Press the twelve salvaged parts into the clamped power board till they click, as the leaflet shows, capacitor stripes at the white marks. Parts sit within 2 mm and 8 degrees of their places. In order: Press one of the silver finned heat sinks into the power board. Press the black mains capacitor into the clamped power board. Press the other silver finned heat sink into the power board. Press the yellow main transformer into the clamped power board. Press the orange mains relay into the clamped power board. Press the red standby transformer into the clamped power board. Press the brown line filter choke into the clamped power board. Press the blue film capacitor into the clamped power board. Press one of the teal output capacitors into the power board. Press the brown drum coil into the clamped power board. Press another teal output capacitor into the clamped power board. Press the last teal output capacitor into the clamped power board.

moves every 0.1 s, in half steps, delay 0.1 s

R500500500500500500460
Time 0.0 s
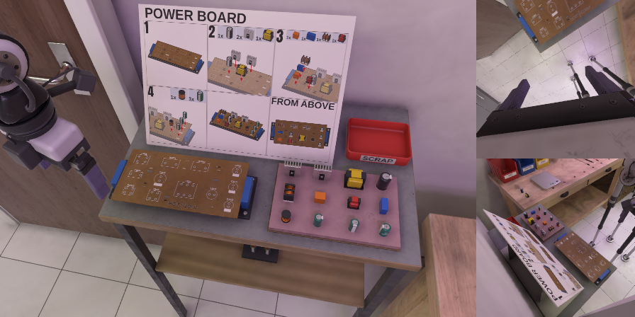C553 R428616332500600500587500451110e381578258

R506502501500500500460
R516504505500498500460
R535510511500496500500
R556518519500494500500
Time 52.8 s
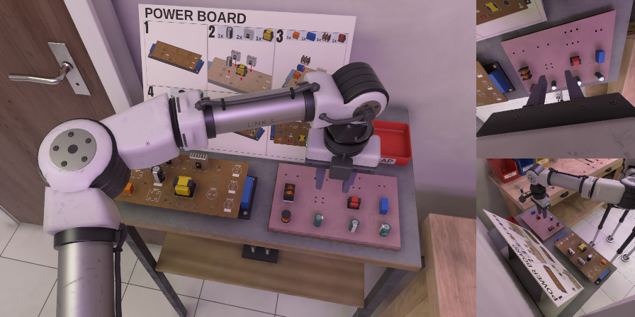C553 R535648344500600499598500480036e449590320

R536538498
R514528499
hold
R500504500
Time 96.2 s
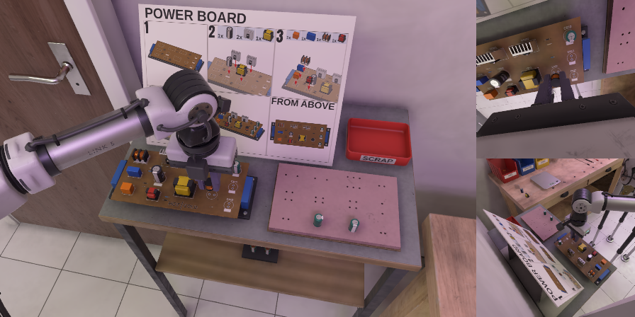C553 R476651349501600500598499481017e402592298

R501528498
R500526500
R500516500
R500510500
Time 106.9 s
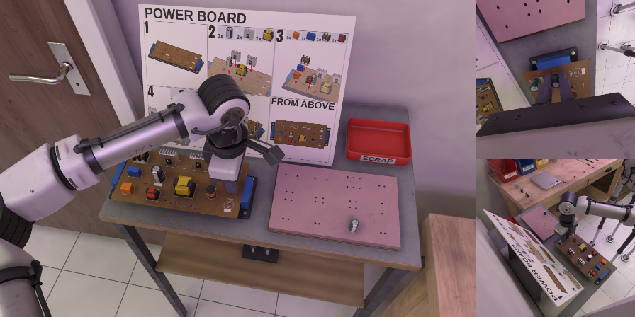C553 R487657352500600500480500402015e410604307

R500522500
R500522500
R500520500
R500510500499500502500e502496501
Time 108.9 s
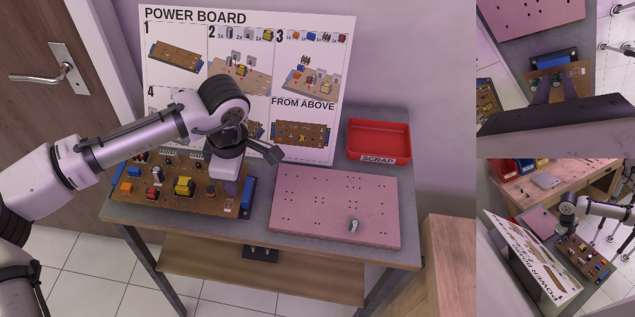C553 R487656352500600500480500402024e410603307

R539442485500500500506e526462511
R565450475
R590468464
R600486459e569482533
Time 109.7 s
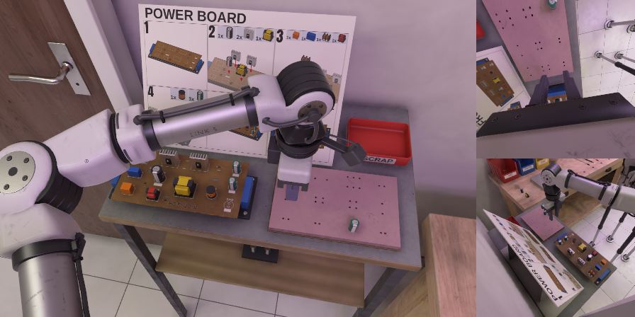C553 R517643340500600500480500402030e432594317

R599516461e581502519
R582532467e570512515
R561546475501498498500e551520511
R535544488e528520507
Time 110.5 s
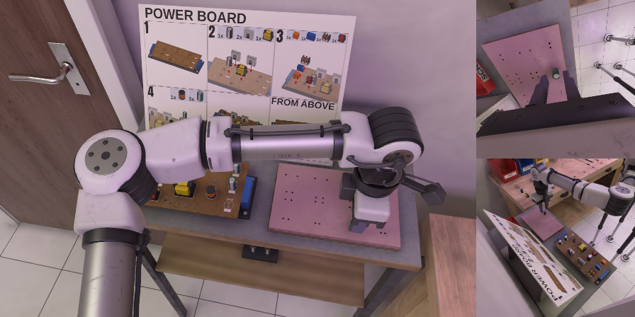C553 R543654330500600500481500402030e454598323

hold
R498512499
R498526499
R500532500
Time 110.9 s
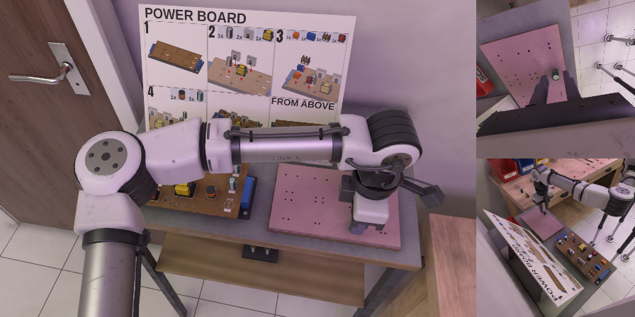C553 R542656330500600500481500402030e453599323

R500528500500502500478
R500520500
R500510500500500500500
hold
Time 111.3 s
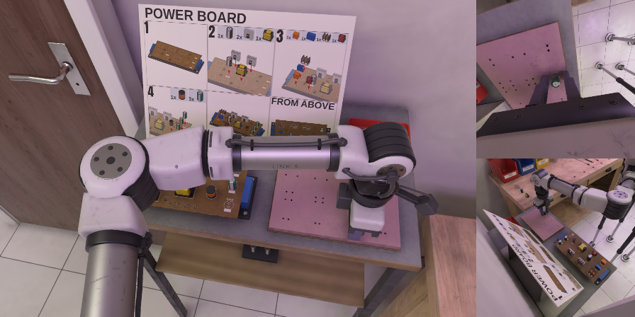C553 R543661330500600500480500402024e453602323

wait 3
R500500500
hold
hold
R500488500
R498474499e499480497
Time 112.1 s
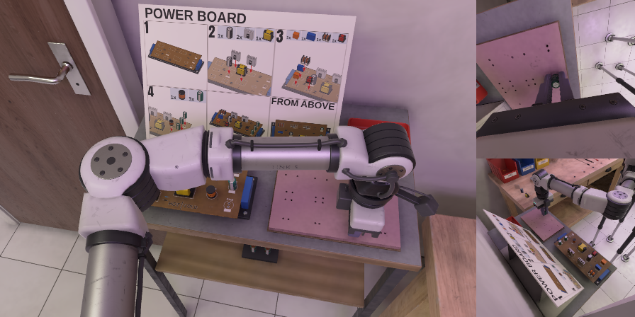C553 R543661330500600500481500402015e453602323

R490452501e491470495
R476436505e479468492
R446440513e449476489
R417456516e422482483
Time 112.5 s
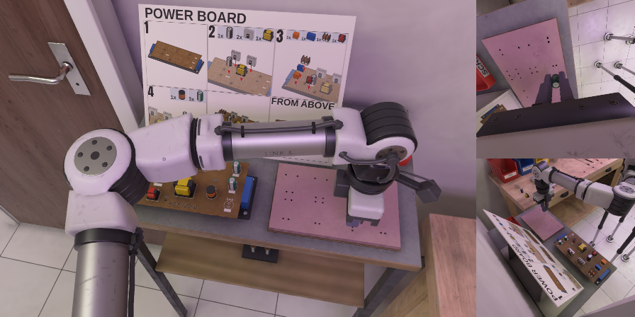C553 R539650331500600500480500402015e451597322

R400476521e409492477
R396490523e405500473
R396498523e411506469
R395500522e410510464
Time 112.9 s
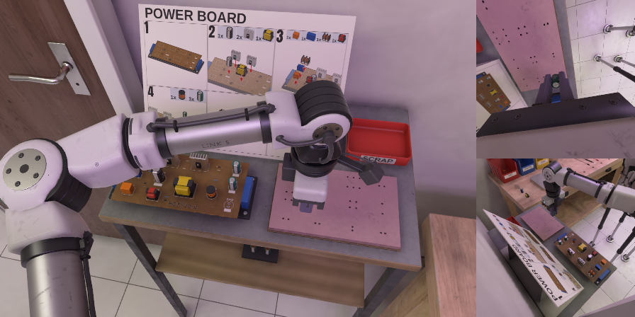C553 R517645336501600500481500402015e432595317

R395502522e415510460
R397504521e421508456
R406512519e432514458
R421518517e445516463
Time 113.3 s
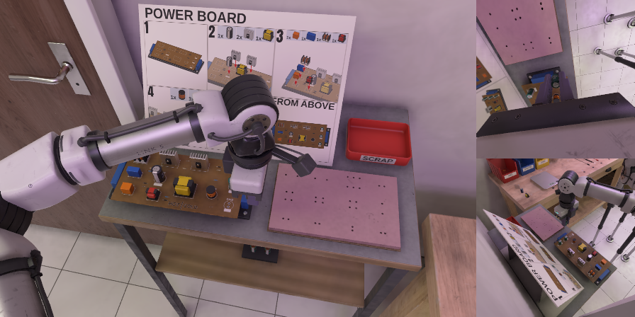C553 R494646340501600500481500402015e413597309

R450520510e466512475
R475518507
R492512502
hold
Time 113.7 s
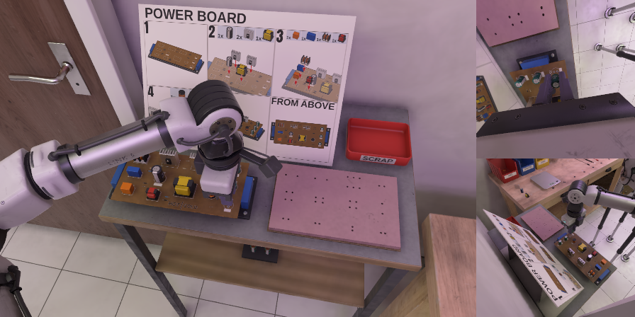C553 R485650342500600500481500402015e405600303

R500502500
hold
R500500500
hold
R500508500
R499524502
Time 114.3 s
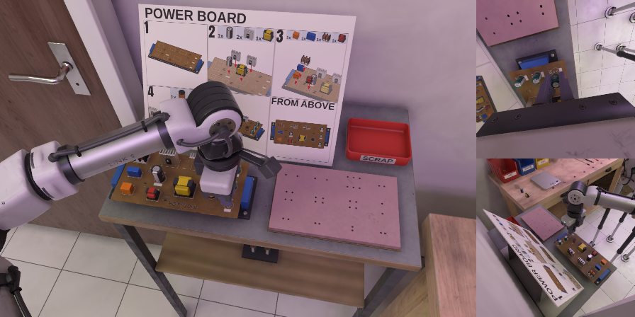C553 R485650342500600500481500402015e404600303

R499528502
R500520500
R500512500
R500510500
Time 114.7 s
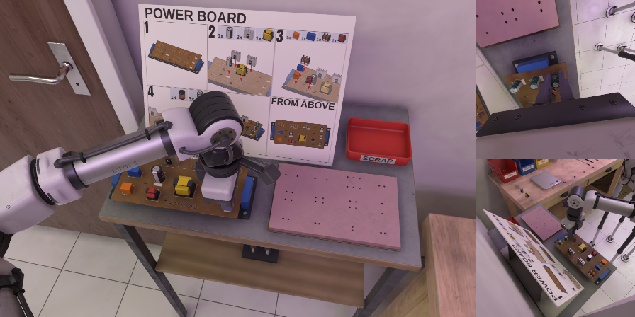C553 R484655342500600500480500402015e404603303

R500508500
R500504500
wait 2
R500508500
R500514500
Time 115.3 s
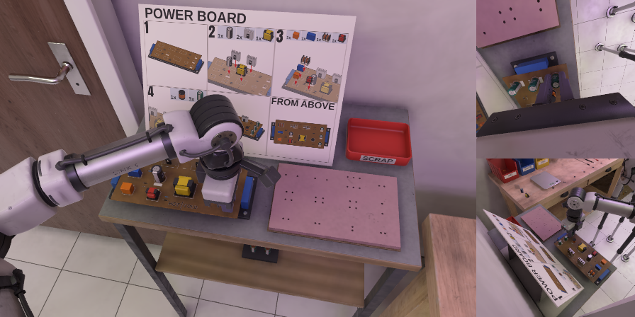C553 R484657342500600500481500402015e404604303

R500518500
R500522500
R500522500
R500520500
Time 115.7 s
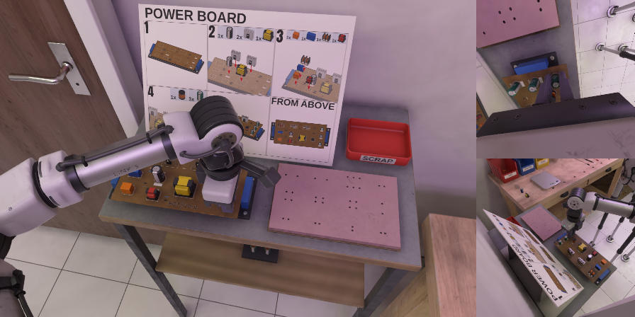C553 R485657342500600501481501402015e404605303

R500508500
R500498500e500492500
R500494500e500492500
Re500496500
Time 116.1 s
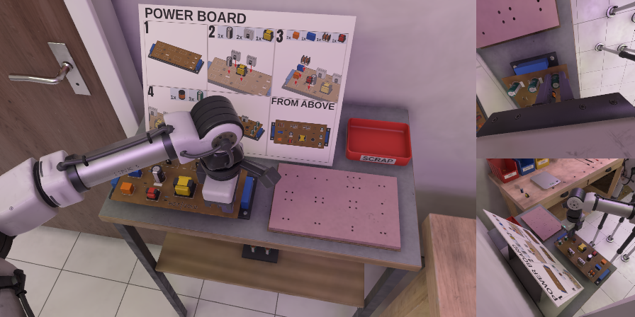C553 R485657342500600500481500402015e404604303

hold
hold
R500496500500500500510
R500498500500500500509
hold
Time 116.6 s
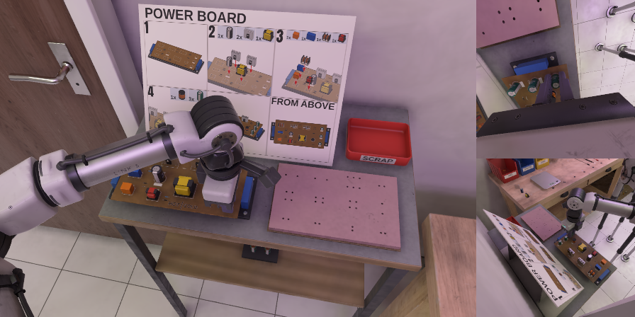C553 R485657342500600500481500402015e404604303

hold
hold
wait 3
R500490500
R500476500
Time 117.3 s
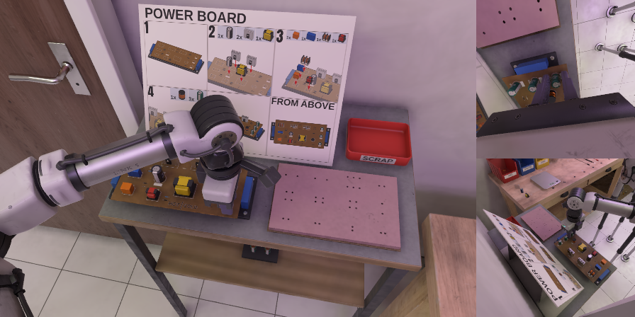C553 R485657342500600500481500402024e404604303

R500454500
R499436502500500500540e505462496
R491418504500500500540e502456492
R479410509498500499540e496458486
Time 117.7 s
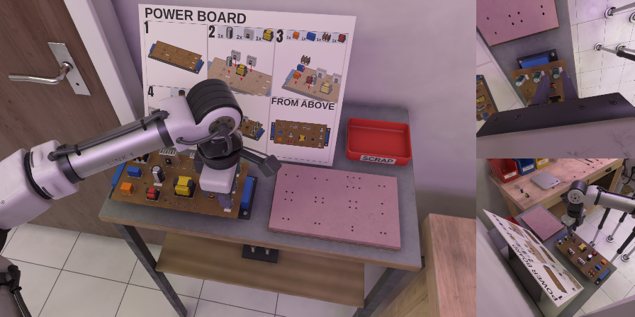C553 R484647342500600500481500402024e405599303

R456420521498500499540
R435440529500500500540e478458466
R421460537500500500532e471456458
R413474538e472480465
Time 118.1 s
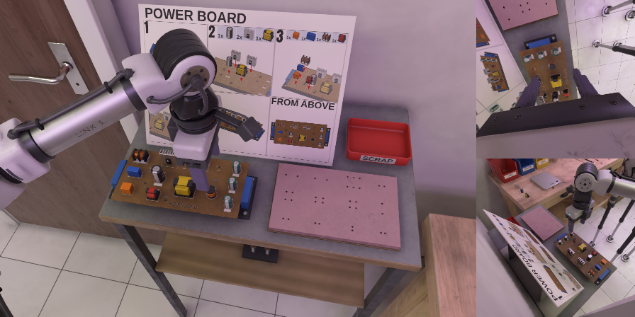C553 R475630346501600500480500402072e402590298

R422484535e477498475
R434490531e482502480
R452492523
R471496513
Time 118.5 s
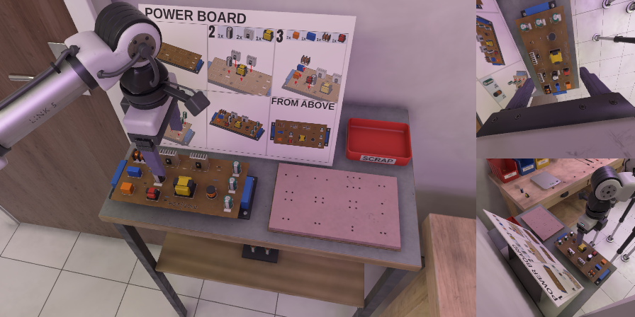C553 R458626354501600499480500402090e397588292

R487498506
hold
R500500500
hold
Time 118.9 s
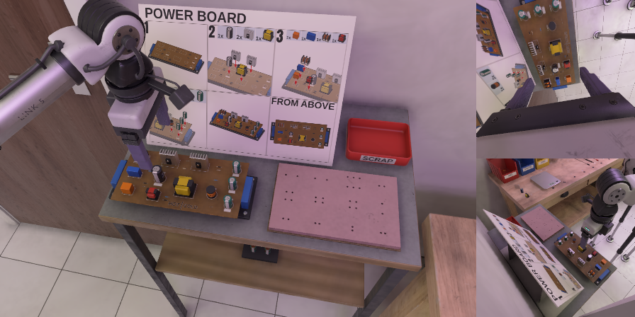C553 R454625356501600500480500402090e396588291

hold
hold
hold
hold
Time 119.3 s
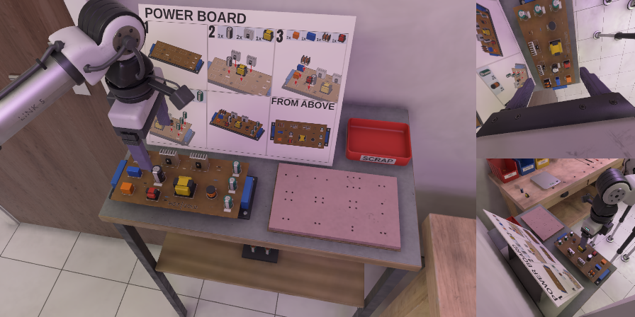C553 R454625355501600500480500402090e396588291

hold
hold
hold
hold
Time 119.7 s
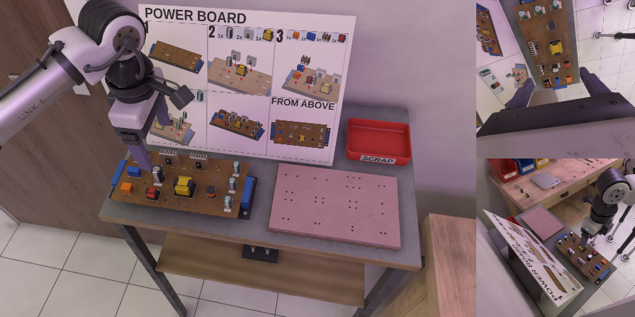C553 R454626355501600500480500402090e396588291

done
